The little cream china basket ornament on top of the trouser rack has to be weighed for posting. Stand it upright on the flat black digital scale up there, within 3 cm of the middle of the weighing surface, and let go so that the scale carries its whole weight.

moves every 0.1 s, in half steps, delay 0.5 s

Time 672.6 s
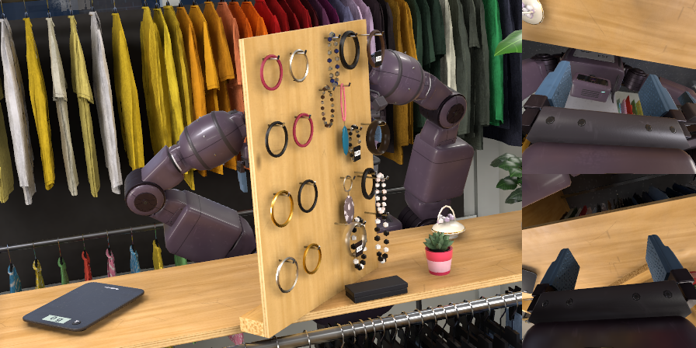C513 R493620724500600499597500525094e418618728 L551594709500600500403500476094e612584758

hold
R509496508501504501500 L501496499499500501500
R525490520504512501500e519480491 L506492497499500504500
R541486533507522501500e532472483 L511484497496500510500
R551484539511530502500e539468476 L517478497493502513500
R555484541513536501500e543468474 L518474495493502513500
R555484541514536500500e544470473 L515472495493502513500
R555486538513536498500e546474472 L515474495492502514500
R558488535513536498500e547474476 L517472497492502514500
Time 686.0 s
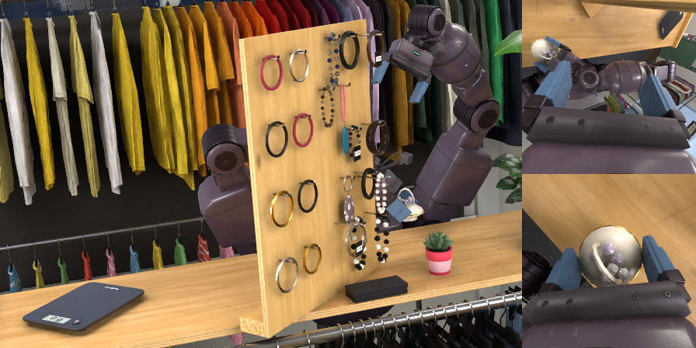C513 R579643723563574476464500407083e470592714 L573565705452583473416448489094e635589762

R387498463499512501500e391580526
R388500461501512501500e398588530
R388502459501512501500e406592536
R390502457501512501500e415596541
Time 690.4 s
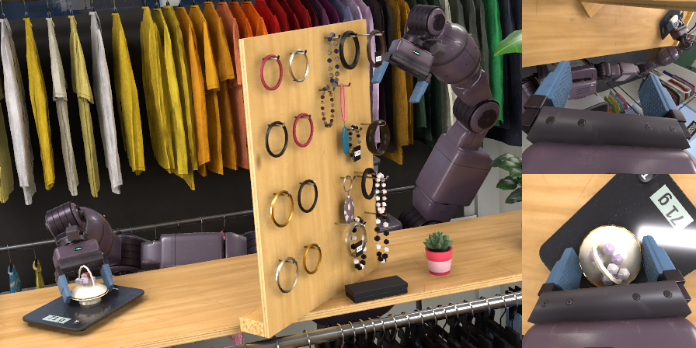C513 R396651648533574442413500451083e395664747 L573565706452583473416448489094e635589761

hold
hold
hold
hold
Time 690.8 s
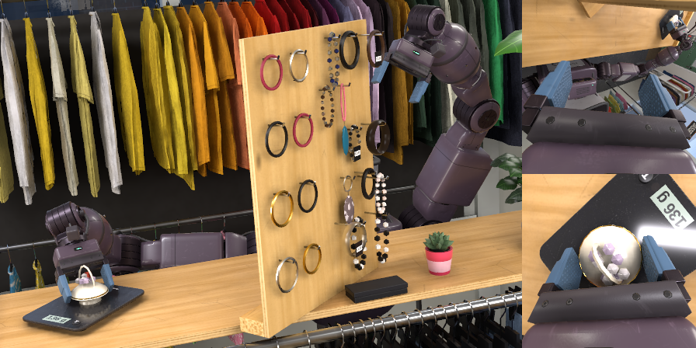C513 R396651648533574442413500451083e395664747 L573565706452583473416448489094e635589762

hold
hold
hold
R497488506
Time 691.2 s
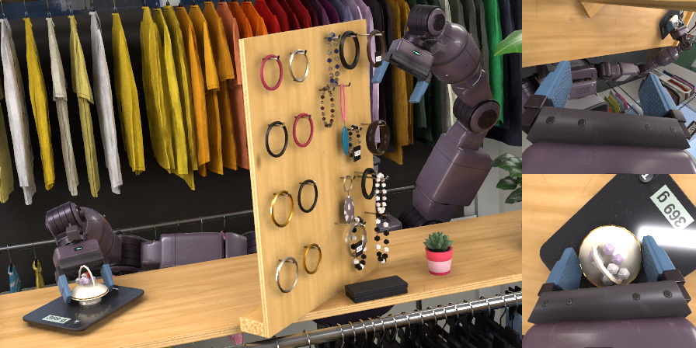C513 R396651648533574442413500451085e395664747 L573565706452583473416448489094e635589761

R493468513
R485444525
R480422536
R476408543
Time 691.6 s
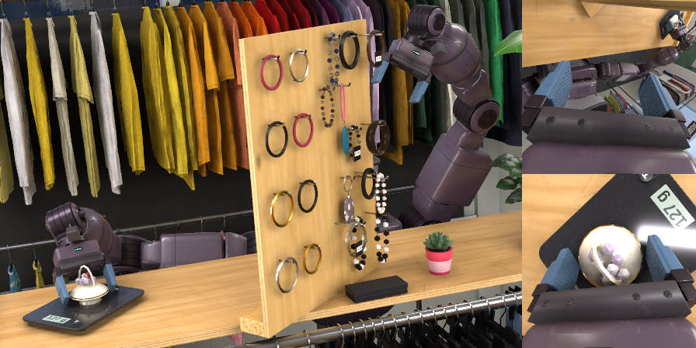C513 R396652648533574442413500451094e395664747 L573565706452583473416448489094e635589762

R473406546
R475418545
R480436536
R487460523
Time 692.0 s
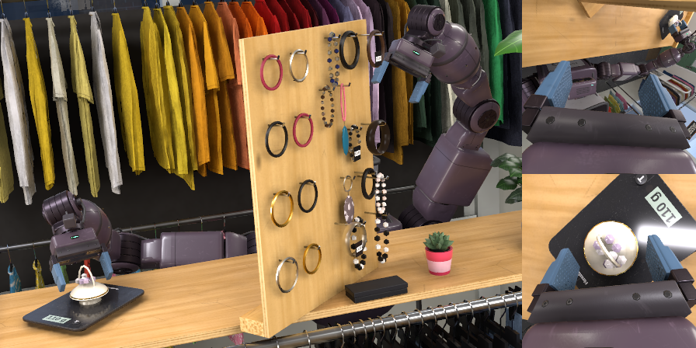C513 R393641653533574442413500451094e396661745 L573565706452583473416448489094e635589761

R493482510
R499496501
hold
hold
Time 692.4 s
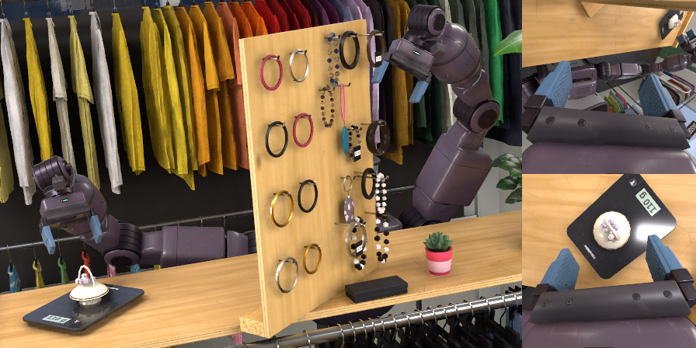C513 R389625661533574442413500451094e397656742 L573565706452583473416448489094e635589762

hold
R500500500
hold
hold
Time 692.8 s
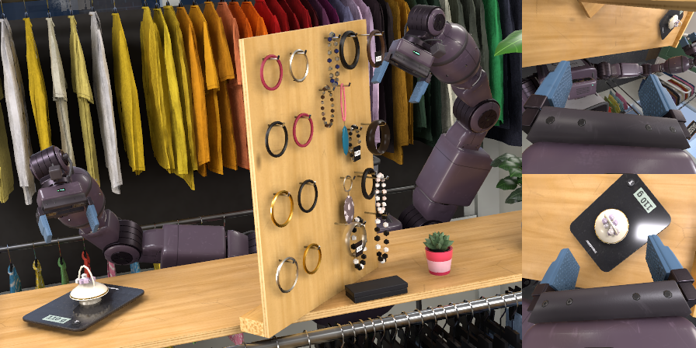C513 R388622663533574442413500451094e398654741 L573565706452583473416448489094e635589761

hold
hold
hold
hold
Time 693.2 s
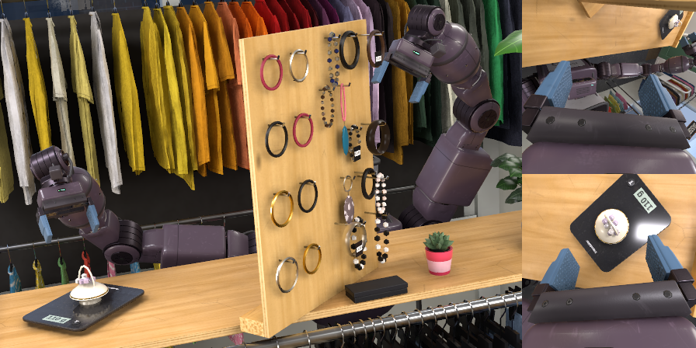C513 R388622663533574442413500451094e398654741 L573565706452583473416448489094e635589761

hold
hold
hold
hold
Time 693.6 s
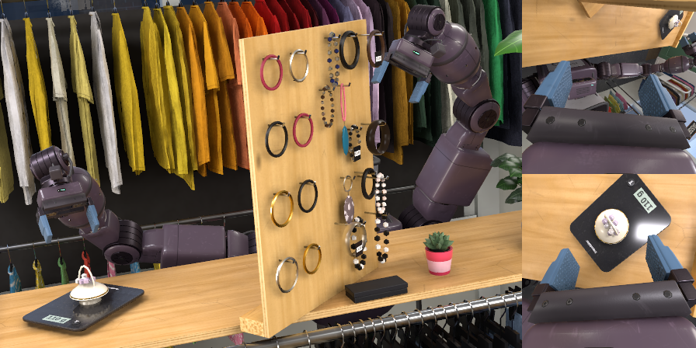C513 R388622663533574442413500451094e398654741 L573565706452583473416448489094e635589761

done
